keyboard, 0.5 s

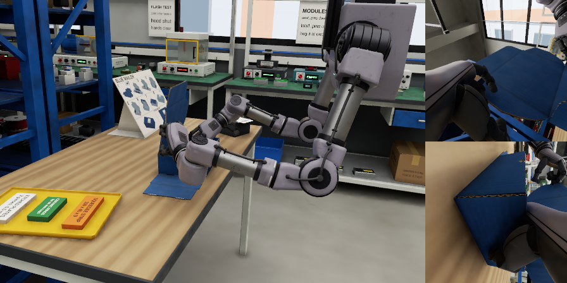R -56 469 1381, -70 70 14, -25 -6 -97, 3, tips 13 38 123, 21 56 124, 5 57 125, -12 59 121, -32 64 109. L -144 346 1096, -71 27 65, -21 80 -56, 28, tips 16 -17 108, 24 -76 110, 5 -43 75, -11 -40 66, -27 -37 59. Base. Camera 498, 1 30 95, 100 -4 0

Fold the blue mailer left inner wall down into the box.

R> x3 L> a31 r8 w1 k3 e3 j1
